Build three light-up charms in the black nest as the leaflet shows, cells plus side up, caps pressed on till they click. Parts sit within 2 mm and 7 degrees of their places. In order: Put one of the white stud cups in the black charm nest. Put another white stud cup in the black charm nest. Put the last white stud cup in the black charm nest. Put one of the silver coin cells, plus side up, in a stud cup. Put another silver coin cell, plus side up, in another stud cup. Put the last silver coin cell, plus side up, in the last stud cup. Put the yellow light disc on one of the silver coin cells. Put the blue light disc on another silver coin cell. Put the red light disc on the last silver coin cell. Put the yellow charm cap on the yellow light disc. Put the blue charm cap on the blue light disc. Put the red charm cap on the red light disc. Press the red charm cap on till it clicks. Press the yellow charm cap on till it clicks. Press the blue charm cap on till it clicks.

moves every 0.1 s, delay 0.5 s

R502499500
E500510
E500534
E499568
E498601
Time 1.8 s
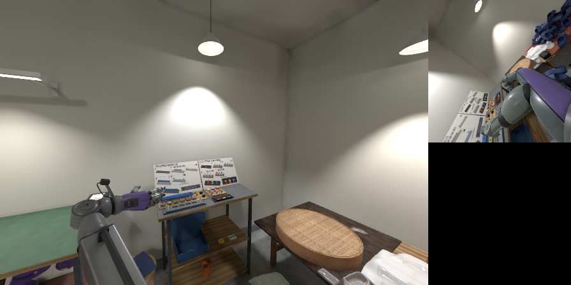C505 R426562406503504600600508497093t515490622i521603619m504605623r487605619l472601598e416572344 E469505

E498623
E498628
E499615
E499587
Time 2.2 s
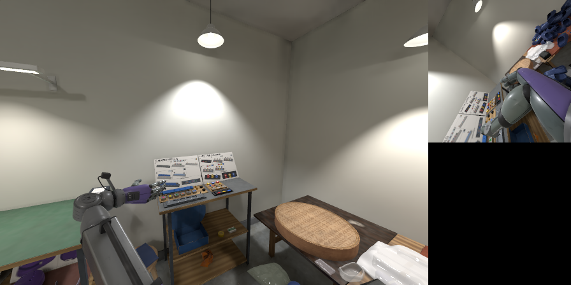C507 R429565406503504600600507497093t515490622i521603619m504605623r487605619l472601598e418575343 E469509

R501499500
hold
hold
hold
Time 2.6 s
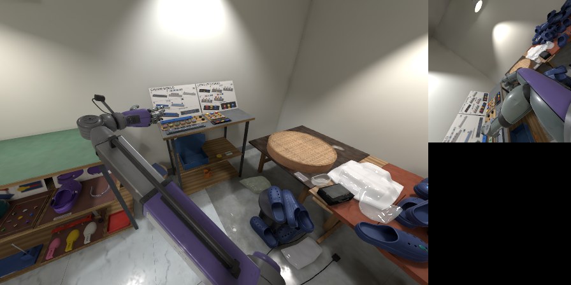C533 R424556409501504600600507499093t515490622i521603619m504605623r487605619l472601598e414566346 E469537

hold
hold
hold
hold
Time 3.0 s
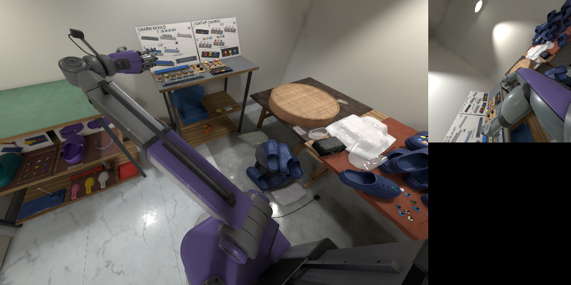C550 R424545408499504600600507500093t515490622i521603619m504605623r487605619l472601598e415556345 E469550

R502496500e500497500
R502492500
R502487500e500488500
R501483500e499484500
R501478500e500478500
R501474500e499475500
R502471500e500472500
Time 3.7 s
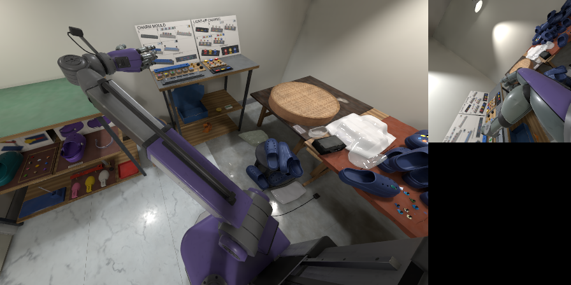C550 R424545408499504600600507500093t515490622i521603619m504605623r487605619l472601598e415556345 E469550

R502466500e500468500
R502468500e500469500
R502470500e499471500
R502473500e500474500
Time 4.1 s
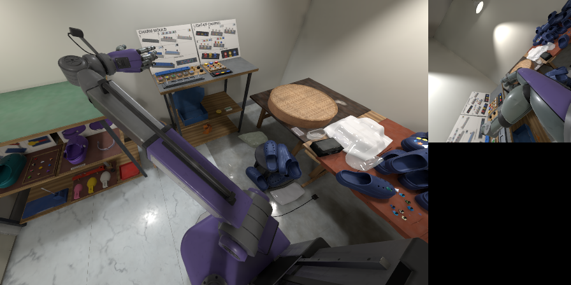C551 R425547408501504600600507499093t515490622i521603619m504605623r487605619l472601598e415558346 E469550

R502472500e500473500
R501472500e499473499
R501474500e499474499
R502475500e500476500
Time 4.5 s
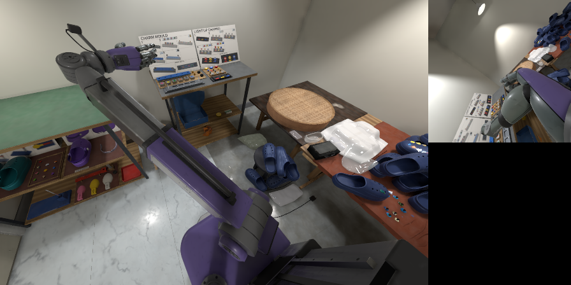C551 R431548407502504600600507498093t515490622i521603619m504605623r487605619l472601598e421560344 E469550

R502474500e500474499
R502473500e500474500
R502473500e500474500
R502472500e500473500
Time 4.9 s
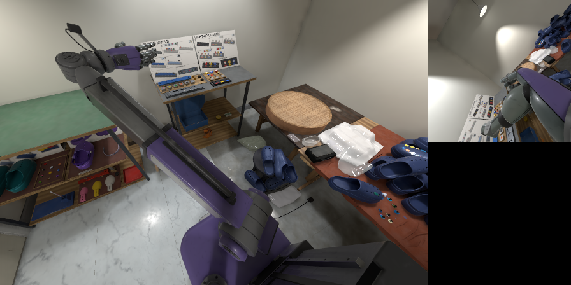C550 R425546410502504600600507498093t515490622i521603619m504605623r487605619l472601598e415557347 E469550

R502472500e500473500
R502473500e500474500
R502474500e500475500
R502473500e500474500
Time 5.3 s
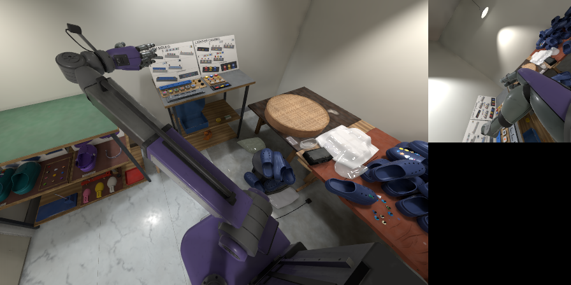C550 R428545410501504600600507499093t515490622i521603619m504605623r487605619l472601598e419557348 E469550

R501474500e499474499
R501474500e500474500
R502473500e500474500
R502472500e500473500
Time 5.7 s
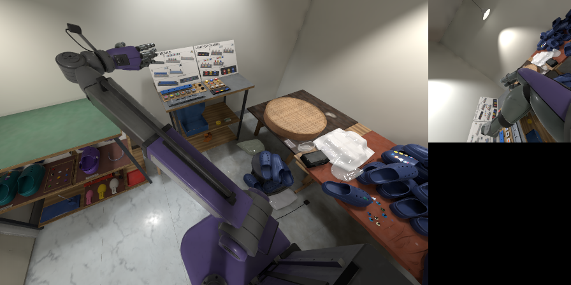C549 R426544410501504600600507499093t515490622i521603619m504605623r487605619l472601598e417556347 E469550

R502473500e500474500
R502474500e500475500
R502476500e500476500
R502478500e500478500
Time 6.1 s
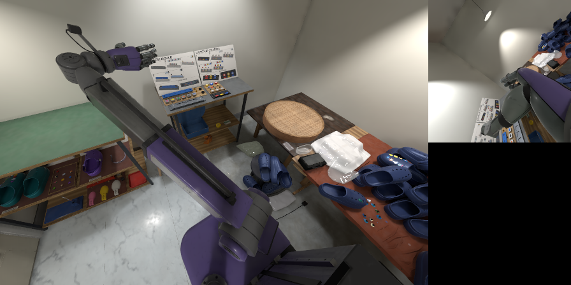C550 R429544410501504600600507498093t515490622i521603619m504605623r487605619l472601598e419556348 E469550

R502481500e500482500
R502486500e500486499
R502491500
hold
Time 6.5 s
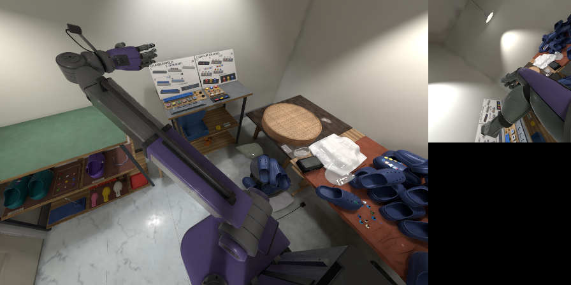C551 R422542406501504600600507499093t515490622i521603619m504605623r487605619l472601598e413554344 E469550

hold
hold
hold
B501500500
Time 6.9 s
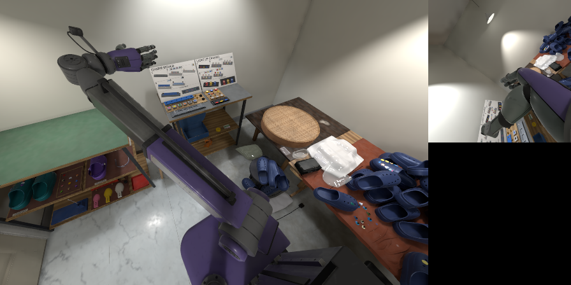C551 R427548409501504600600507499093t515490622i521603619m504605623r487605619l472601598e418558347 E469550

B505500500
B511499500
B518499500
B526499500
B533499500
B539498500
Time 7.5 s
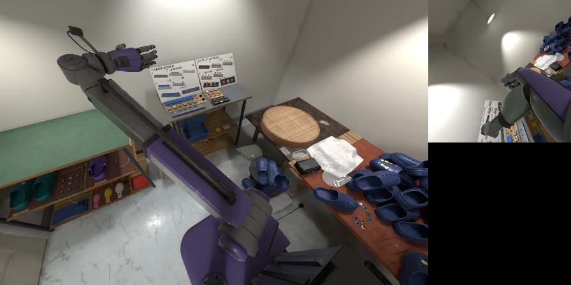C551 R427548409501504600600507499093t515490622i521603619m504605623r487605619l472601598e417558347 E469550

B545497501
B551497501
R501500501 B555497500
B559497500
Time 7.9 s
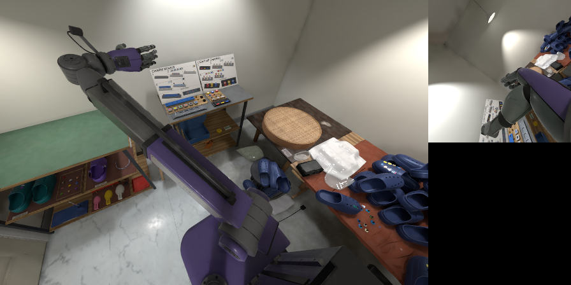C550 R430549408501504600600507499093t515490622i521603619m504605623r487605619l472602598e421560346 E469550

B564497500
B567497501
B568497500
B568497500
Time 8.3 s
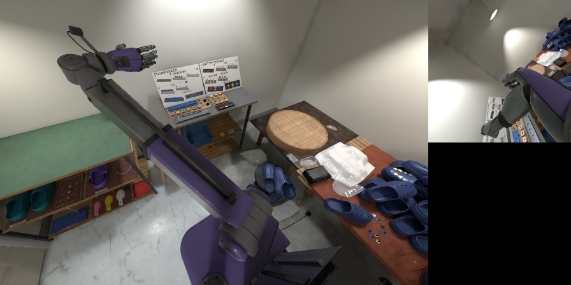C550 R426549409501504600600507499093t515490622i521603619m504605623r487605619l472602598e417560347 E469550

B568497500
B567497501
B566496501
B564496500
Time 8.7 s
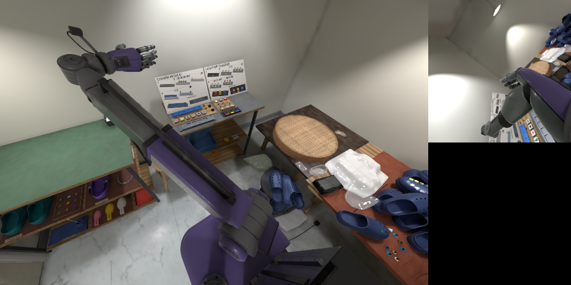C550 R425544412500504600600507499093t515490622i521603619m504605623r487605619l472602598e416554350 E469550

B561497500
B558498500
B552498501
B548497501
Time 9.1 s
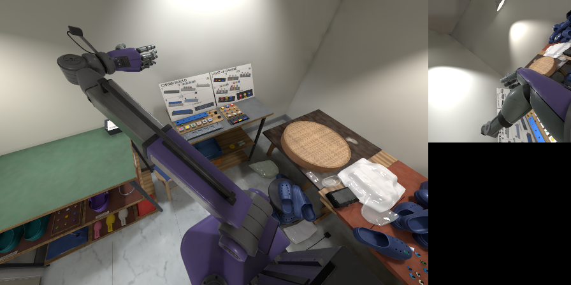C551 R426549407500504600600507500093t515490622i521603619m504605623r487605619l472602598e417559344 E469550

B542497500
B536498500
B529499500
B522499500
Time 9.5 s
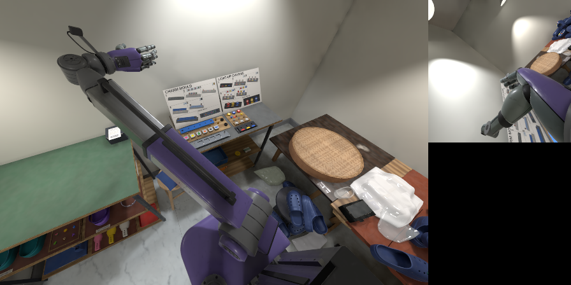C550 R425547412501504600600507499093t515490622i521603619m504605623r487605619l472602598e416558349 E469550

B515499500
hold
hold
hold
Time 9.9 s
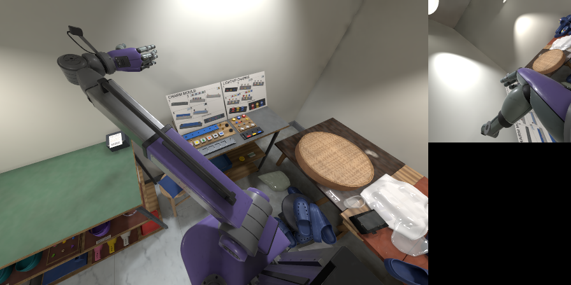C551 R426549409501504600600507498093t515490622i521603619m504605623r487605619l472602598e417559346 E469550

hold
hold
R502499500
Ri499500500m500491501r500497501
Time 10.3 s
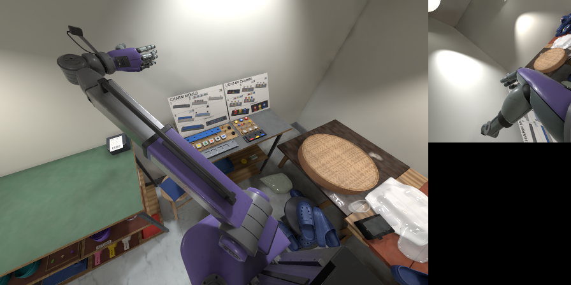C550 R427547408501504600600507499093t515490622i521603619m504605623r487605619l472601598e419557345 E469550

Ri497500500m500472498r500478503l501490505
Ri495500500m501446483r501449493l503466506
Rm502443468r503434467l507442491
Ri497500500m502460467r503450460l508445473
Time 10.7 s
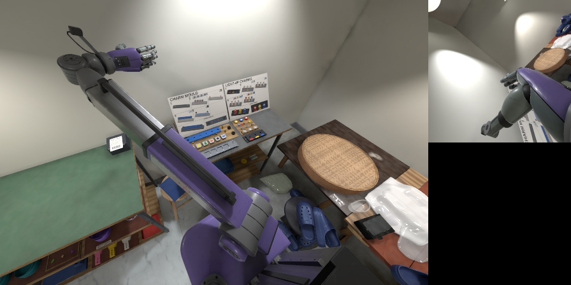C550 R427546408501504600600507499093t515490622i521603619m504605623r487605619l472602598e418557346 E469550

Rr502475465l505465470
Rm501495490r501494484l504486477
Rr501498494
R503500500t500503500i500498501r501499497l503498494
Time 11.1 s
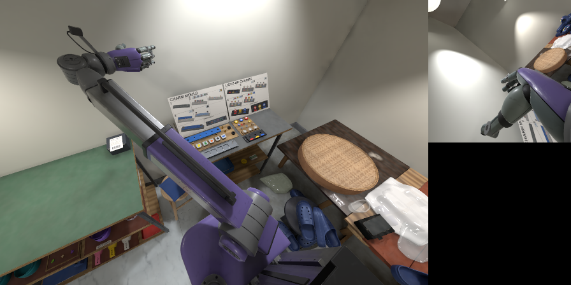C550 R427546408501504600600507499085t515490622i519603619m504577621r487583622l473590604e418557346 E469550

R506503501499500500500t500506500i500495502
R511508503497500500500t500509500i500492502
R520516505495499500500t500510500i500490503
R528524507493499500500t500510498i499491500
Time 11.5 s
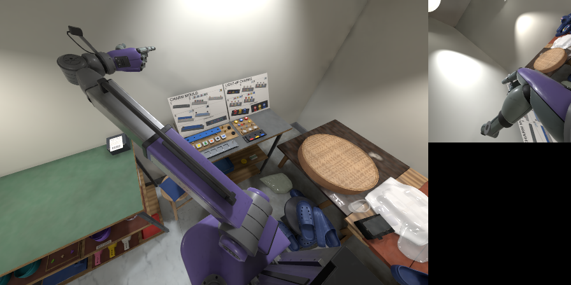C550 R427546408501504600600507499065t515490622i516603619m506537589r491532581l480535576e418557345 E469550

R536532509491498501500t500511491i499491495
R541537511489498501500t500511488i500491490
R545540511488498501500t500509488i501491486
R545540511488499500500t501509491i502490488
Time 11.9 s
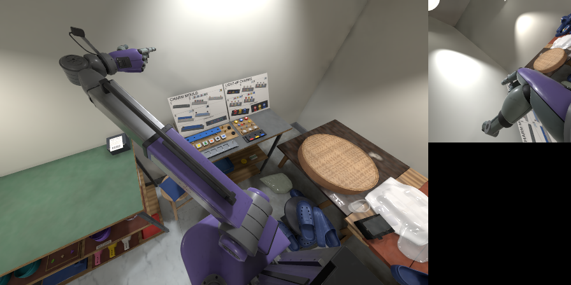C550 R429548408501505600600507499057t515496622i516599620m506537587r492531578l482533571e420557346 E469550

R545540511488499500500t501509494i501490493
R545540512488499500500t501510495i501490497
R545540512488498500500t500506498i500496498m500499499r500500499
R544540512488498500500t500500499i500499500m500499500
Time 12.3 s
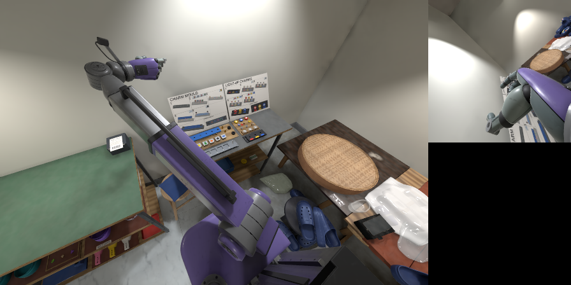C550 R441560412498516599600508501037t515510615i515586617m506537587r492531578l482532570e432563348 E469550

R545540512487499500500t500501500i500498500
R545540512487499500500t501504499i501495499m500500499
R545540511488499501500t501500500i500499500m500501500
R544540511488498501500t501501500i500499500
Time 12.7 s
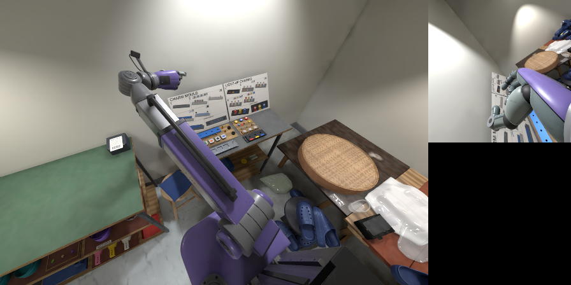C550 R457576416496530595600508502020t516521605i517574606m506537587r492531578l482532570e447572351 E469550

R544540511488498500500i500501501m500500501
R544540512488498500500
R544541512488499500500
R544540512488499500500
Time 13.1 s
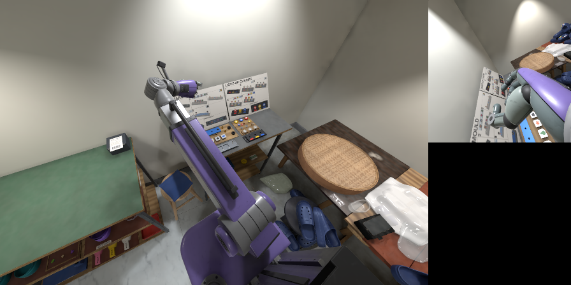C550 R473592421494545589600508503015t517524604i517571605m506536587r492531578l482532570e462579355 E469550

R544540512488499500500
R545540512488499500500
R544541511488499500500
R544540511488498500500
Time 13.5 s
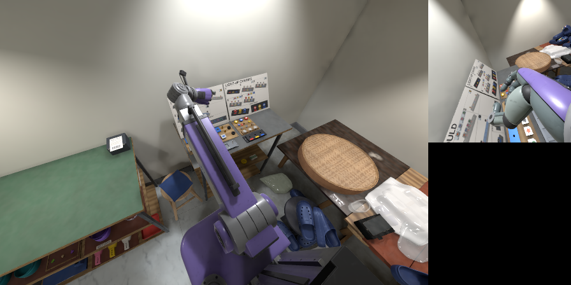C550 R489608425492557581600509504014t518525604i517570605m507536587r492531578l482532570e477587360 E469550

R544541512488498500500
R544540512488498500500
R544540512488499500500
R544540512488499500500
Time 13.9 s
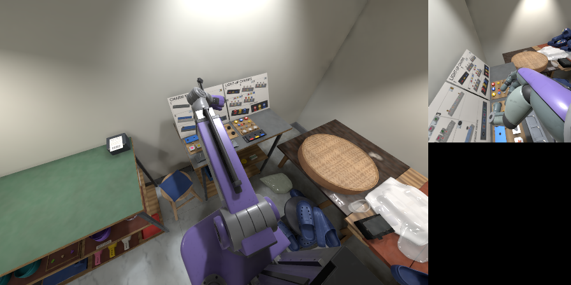C550 R505624430490569572599510505014t518525604i518570606m507536587r492531578l482532570e491595367 E469550

R543541512488499500500
R543540512488498500500
R543540512488498500500
R542540512489498499500
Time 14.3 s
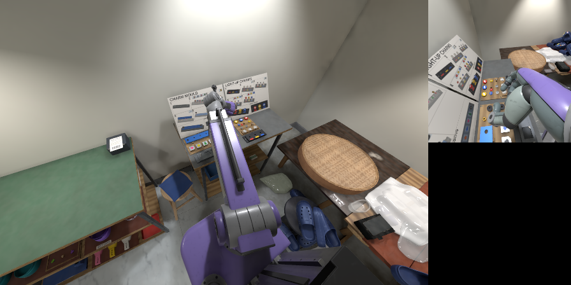C550 R522640434488579560599510506014t518525604i518570606m507536587r492531578l482532570e505603375 E469550

R536540510490499499500
R530539508492499500500
R521534505495500500500
R513528503497500500500
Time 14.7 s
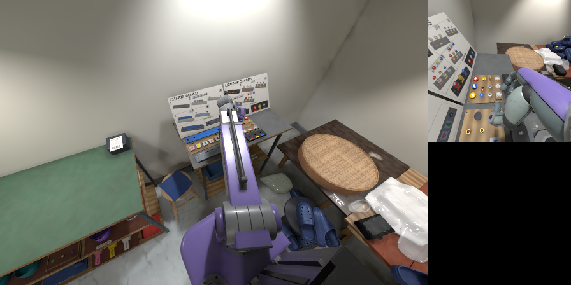C550 R538656438487587547599512506014t518525604i518570606m507536587r492531578l482532570e518612385 E469550

R506519501
R502512500
hold
hold
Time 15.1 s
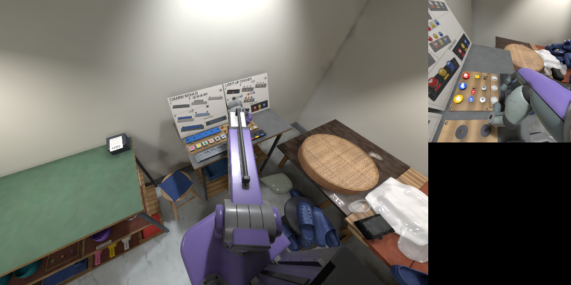C550 R552672442486593534599512507014t518525604i518570606m507536587r492531578l482532570e530622394 E469550

hold
hold
hold
R500499499
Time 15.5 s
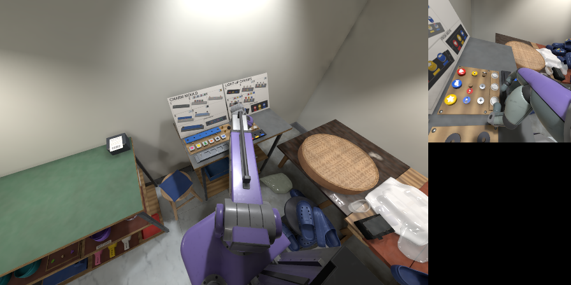C550 R555680443486594532599513507014t518525604i518570606m507536587r492531578l482532570e533629397 E469550

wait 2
R502502500
R504507500
R507516500
R509523500
R509527501
R507527500500500499500
R504521500
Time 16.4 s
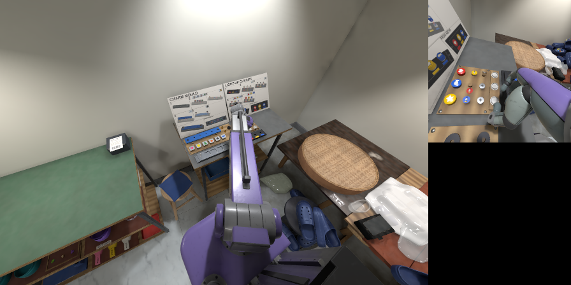C550 R555681443486594532599512507014t518525604i518570606m507536587r492531578l482532570e533629397 E469550

R501514499
R500506500
hold
hold
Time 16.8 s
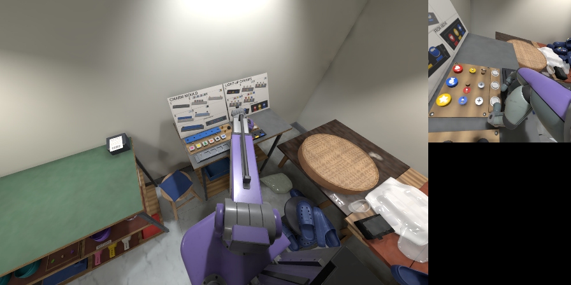C550 R558689443486594532599513507014t518525604i518570606m507536587r492531578l482532570e536636397 E469550

R500499499
hold
R500501499
R500505499
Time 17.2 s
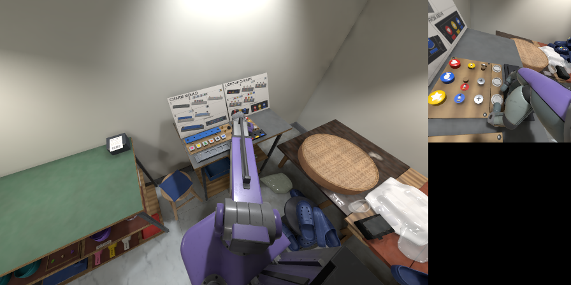C550 R559695443487594532599512507014t518525604i518570606m507536587r492531578l482532570e536641397 E469550

R501508499
R501508499
R501506500
R500504500
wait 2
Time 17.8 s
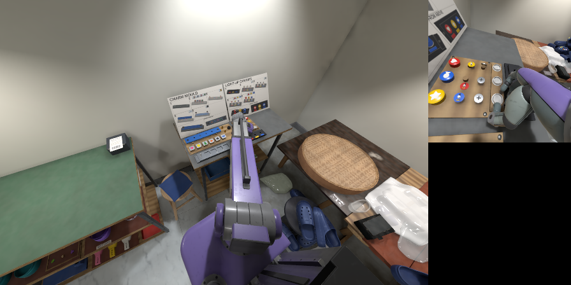C550 R559697443487594532599512507014t518525604i518570606m507536587r492531578l482532570e536642397 E469550

hold
Rt500504500i500497501
Rt500505500i500496500
R499502500500500501500i500496500
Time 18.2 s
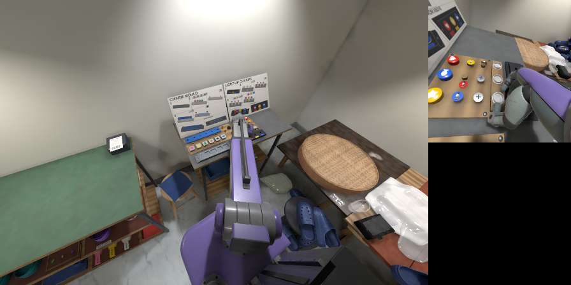C550 R559699443487594532599511507013t518525604i518570605m507536587r492531578l482532570e536644398 E469550

Rt500503500i500496500
Ri500496500
Rt500499500i500499501
Rt500500499i500499500m500500498r500500498l501500499
Rm500499496r500499496l501499497
Rt500503499i500498500m500498496l501499496
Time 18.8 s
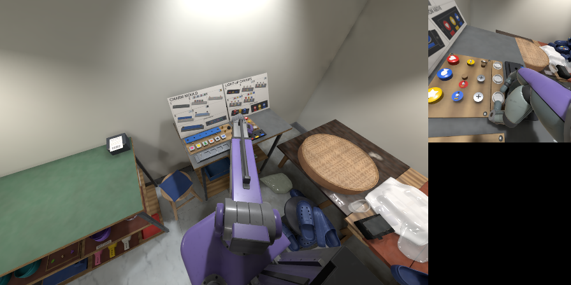C550 R559699443487594532599512507007t518529604i518566604m507536587r492531578l482532570e536645398 E469550

Ri500498500m500498496r500499496
Rm500499496r500499496l501500498
Rt500501499
Rl501500499
R500500500
R500498500
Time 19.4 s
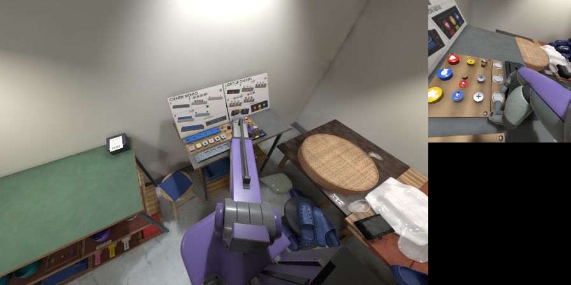C550 R559699443487594532599512507005t518529604i518564604m507535583r492531575l482531567e536645398 E469550

R500494500
R501489499
R504484499
R514485498
R525489497
